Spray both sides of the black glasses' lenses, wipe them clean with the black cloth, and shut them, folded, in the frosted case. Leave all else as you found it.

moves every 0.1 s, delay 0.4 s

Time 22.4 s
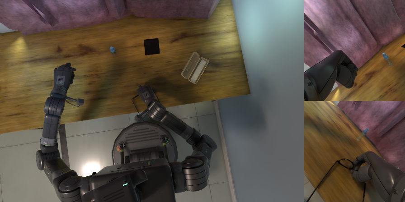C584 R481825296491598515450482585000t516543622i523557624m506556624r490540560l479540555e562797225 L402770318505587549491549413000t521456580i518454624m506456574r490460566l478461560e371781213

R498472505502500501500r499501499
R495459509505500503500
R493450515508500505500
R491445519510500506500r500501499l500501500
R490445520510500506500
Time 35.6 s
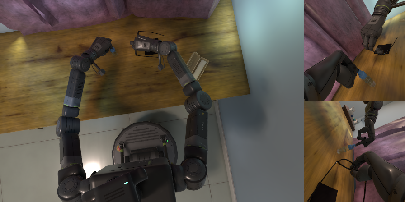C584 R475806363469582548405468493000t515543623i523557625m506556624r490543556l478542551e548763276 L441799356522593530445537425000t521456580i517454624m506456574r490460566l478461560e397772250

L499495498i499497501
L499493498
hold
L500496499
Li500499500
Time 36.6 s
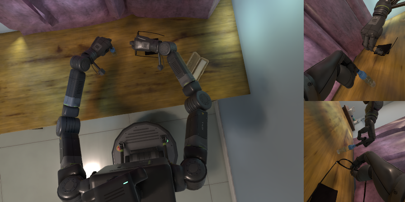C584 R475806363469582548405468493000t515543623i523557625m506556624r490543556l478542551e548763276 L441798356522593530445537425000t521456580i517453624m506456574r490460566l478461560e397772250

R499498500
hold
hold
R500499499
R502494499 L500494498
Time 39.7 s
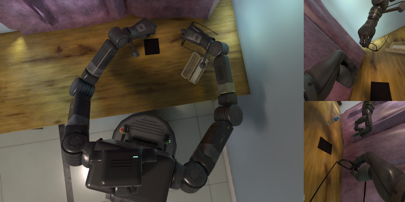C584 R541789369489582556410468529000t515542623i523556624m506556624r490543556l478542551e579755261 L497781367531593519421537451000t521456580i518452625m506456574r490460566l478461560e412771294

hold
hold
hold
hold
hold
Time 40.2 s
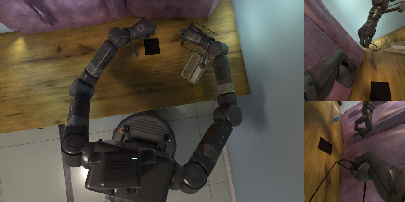C584 R541789369489582556410468529000t515542623i523556624m506556624r490543556l478542551e578755261 L497781367531593519421537451000t521456580i518452625m506456574r490460566l478461560e412771294

Lt500500503i499496501m500500501
Lt499502517i499481504m499499513
Lt497519538i501462504m498488534
Lt495548539i503452500m499457546
Lt496552524i505461497m501446535l501500500
Lt498533506i506478496m502453515
Lt499514499i504488497m502475502
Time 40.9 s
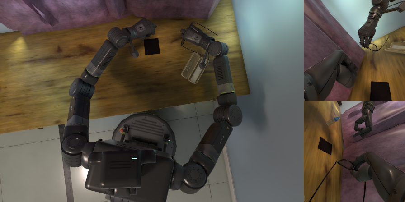C584 R541789369489582556410468529000t515542623i523556624m506556624r490543556l478542551e578755261 L497781367531593519421537451000t521456582i517451625m506456575r490460566l478461560e412771294

Lt499506498m500489499
hold
R499498498 Lt500496501i500503501m500502500
R498493495498498504500 L500502499499495501500t500489502i500508501m500509501
R497486490496496509500 L500507499497490502500t500486501i500512500m500513500
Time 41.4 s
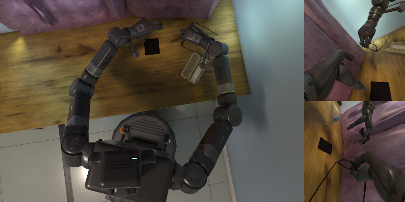C584 R541788369489582556410468529000t515542623i523556624m506556624r490543556l478542551e578755261 L497781367531593519421537451096t516509624i523396625m506397626r490460566l479461560e412771294

R494474483493493518500 L501516499494481503500m500512500
R492466476490490525500 L500523499491473504500t500494500i500504498m500511500
R490460472488487530500 L501527499489468505500i500506499m500512500
R489459471487486531500 L501527499489466506500t500498498i500511500m500512500
R488459471486486531500 L500528500489466506500t500492499i500512500m500505500e527502499
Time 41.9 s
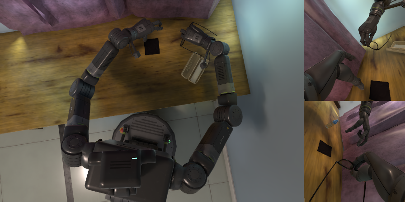C584 R540786367483583554411464528000t515542623i523556624m506556624r490543556l478542551e579755261 L497782367529594520424535446085t515503624i523404627m506402626r490460566l479461560e413771293

R487460471486486531500 L500528500489466506500t500489500i500505500m500505500e528497502
R486460470486487532500 L499528501489465506500t500498500m500502500e533495502
R486461470487487531500 L500529500490467506500t501489499i500507499m500509498r500500498l500499498
R486462471487487531500 L500530500492474505500t500497500i500502500m500501500r501500500l500500499
R485463472487487530500e480526496 L500530500495483503500t500492500i500504500m500503500r501500500l500500499
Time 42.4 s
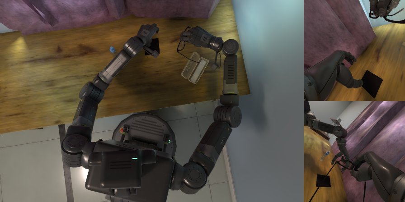C584 R534770355441574533429434522000t515542623i523556624m506556624r490543556l478542551e578756261 L496794367514598514455519413062t515495624i523417625m506419625r490460566l479461560e423776290

R487471477490489524500e476527497 L498525500498491501500t499501501i500498501m500497501r500500501l501500501
R490479483493492517500e478522498 L498518499t500501500
R494488491496496509500e487512499 L499509499500500500500
hold
hold
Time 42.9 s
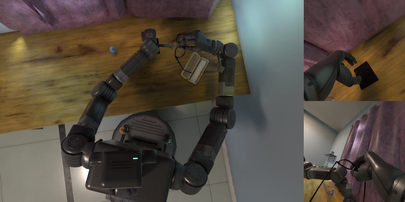C584 R527749340407536502466410528000t515542623i523556624m506556624r490543556l478542551e574764259 L496809367501600501504501400044t515483624i523424625m506425625r490460565l478461559e438774290

L499499499500500500500
hold
hold
hold
R498499499 L498499500
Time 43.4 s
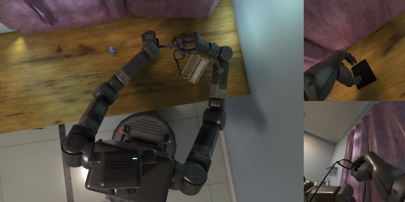C584 R524741334402516491482408534000t515542623i523556624m506556624r490543556l478542551e568770258 L496816367500600500509500400046t515484624i523422626m506423625r490460566l479461560e439775289

R497499499
hold
hold
hold
L498510499
L497521498500499500500
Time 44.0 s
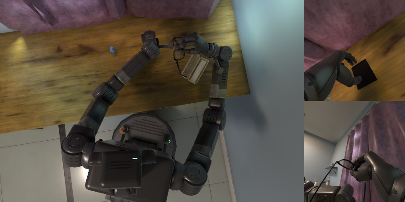C584 R523741334402516491482408534000t515542623i523556624m506556624r490543556l478542551e568770258 L496816367500600500509500400046t515484624i523422626m506423625r490460566l479461560e439775289

L497526498
L498521499
L499513499
hold
hold
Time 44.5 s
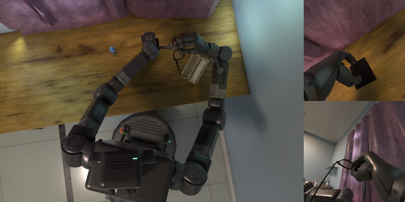C584 R523741334402516491482408534000t515542623i523556624m506556624r490543556l478542551e568770258 L495821367500600500509500400046t515484624i523422626m506423625r490460566l479461560e439776288

hold
L499499499
L499500499
hold
L499500499
L499501499
Li501500499
hold
Lm501499500
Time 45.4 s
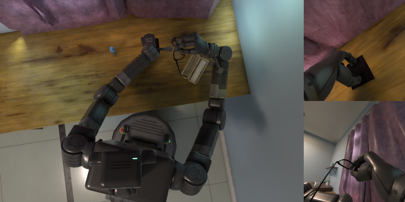C584 R523741334402516491482408534000t515542623i523556624m506556624r490543556l478542551e568770258 L495826367500600500510500400046t515484624i523422626m506423625r490460566l479461560e440777287

hold
Lt500501500
Lm500499500
Lt500498500i499502500m500502500
Lt500495500i499504500m500504500
hold
L499501499t500496500i500504500m500504500
Lt500496500i500503500m500504500
Li500503500m500504500
Rt502515493i498492497 Lt500496500i500503500m500504500
Lt500496500i500503500m500504500
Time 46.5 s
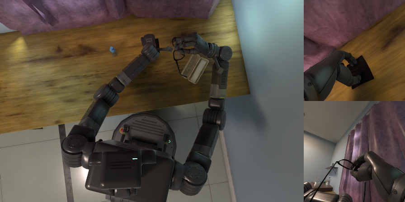C584 R523741334402516491482408534000t515542623i523556624m506556624r490543556l478542551e568770258 L495826367500600500510500400041t515481624i523425625m507426625r490460566l479461560e440777287

Lt500496500i500503500m500504500
Lt500495500i500503501m500504501
Lt500495500i500503501m500504501
Lt500495500i500504500m500505500
Lt500495500i500506500m500506500
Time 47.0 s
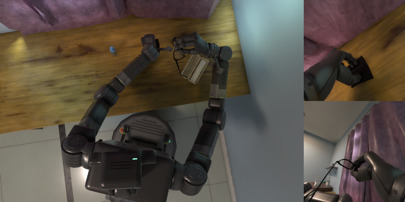C584 R523741334402516491482408534000t516543623i522557624m506556624r490543556l478542551e568770258 L495826367500600500510500400031t515477624i523430625m507432625r490460566l479461560e440777287

Lt500495500i500506500m500505500
Lt500495500i500505500m500505500
L499501499t500495500i500506500m500505500
Lt500495500i500506500m500505500
Lt500495500i500506500m500505500
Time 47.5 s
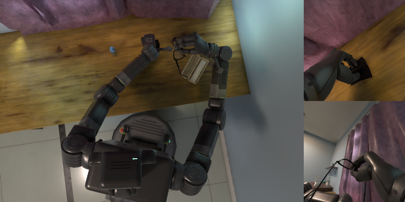C584 R523741334402516491482408534000t516543622i522557624m506556624r490543556l478542551e568770258 L495826367500600500510500400018t515471625i523436626m507439625r490460566l479461560e440777287

Lt500494500i500506500m500506500
Lt500494500i500506500m500506500
Lt500492499i500507498m499506499
Lt501492498i499505499
Lt502483494i498508497m499508496r500500498l500500498
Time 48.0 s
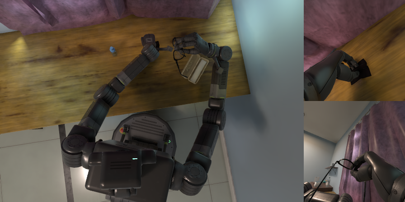C584 R523741334402516491482408534000t516543622i522557624m506556624r490543556l478542551e568770258 L495826367500600500510500400005t515465625i524444626m507446626r490460566l479461560e440777287

Lt503475491i496511496m499512494r500500497l500500497
Lt503473489i496513495m498513493r500500497
Rt501514494i499492497 Lr500500497l501500497
Lt503472489r500500497
Lr500500497l501499498
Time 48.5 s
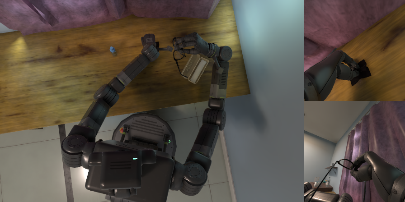C584 R523741334402516491482408534000t516543622i522557624m506556624r490543556l478542551e568770258 L495826367500600500510500400000t514464626i524449626m507449626r490460565l479461559e440777287

Lr500500497l500500498
Ll500500498
Lr500499497l500500498
Ll500499498
R498499498502500499500 L499498498
R495500498506502496500 L498492498r499499499l500499499
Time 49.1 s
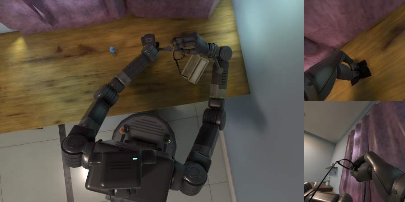C584 R523741334402516491482408534000t515543622i522557625m506556624r490543556l478542551e568770258 L495826367500600500510500400000t514464626i523450626m509450626r490460559l479460554e440777287

R489500497512504491500 L498481499i497512495l500499499
R482502495518506486500 L499468499501501499500r500498499
R477503493523508482500 L497459498505503499500
R476505493526509481500 L494458496510507498500l500499500
R476504493527509481500e507501494 L491459494517511497500
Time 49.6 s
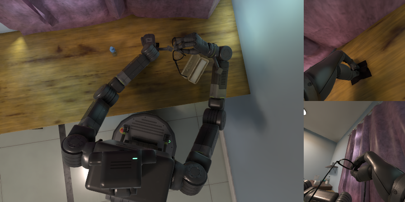C584 R522742334402520493479407530000t515543622i522557625m506556624r490543556l478542551e568770258 L495824367500600500510500400000t514464626i523450626m509449626r490459557l478459552e440777287

R475504494526508481500 L488460492524515496500
R478504494522507483500 L485461490529518495500
R484503495516505488500 L484462490530519494500e441512483
R491502497509503493500 L484462490531520494500
R496500499 L485462491531520494500
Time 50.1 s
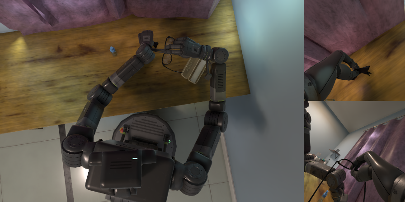C584 R512745333413546520453412497000t515543622i522557625m506556624r490543556l478542551e570771256 L493805366504598517499517401000t515464626i524450626m509449626r490457556l478458551e431779287

L485462490530521494500
L486462490529522493500
L487461489526524493500
L488460488523525493500
R500499499501500500500 L490459488519527494500
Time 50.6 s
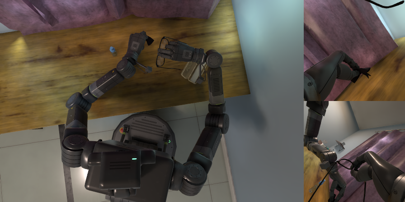C584 R507747332423553535439422484000t515543622i522557625m506556624r490543556l478542551e571772254 L486786363525577559474564428000t515464626i524450626m509449626r490457556l478458551e405785278

L492458487515529494500
L494456486511532494500
L496455484508534495500e479457524
L498454483505535496500e488455528
L500453482503537498500e499458531
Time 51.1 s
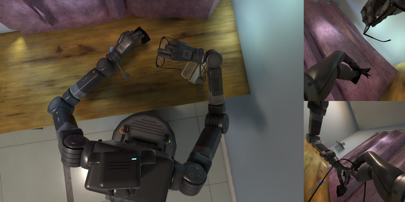C584 R507747332423553536439422483000t515543622i522557625m506556624r490543556l478542551e571772254 L482765358560547565461588472000t515464626i524450626m509449626r490457556l478458551e385779273

L503454482502536499500
L507459483501534499500
L516472486501526499500
L527489489501517499500
L532501492500508500500
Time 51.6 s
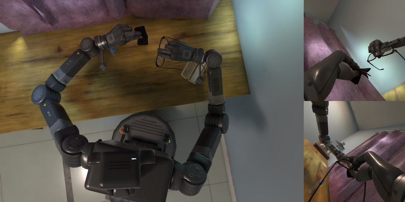C584 R506747332423553536439422483000t515543623i522557625m506556624r490543556l478542551e571772254 L481743349590536525462592506000t515464626i524450626m509450626r490457556l478458551e376759284

Rt500514494 L528505495500503500500
L517504498
L508502498
hold
hold
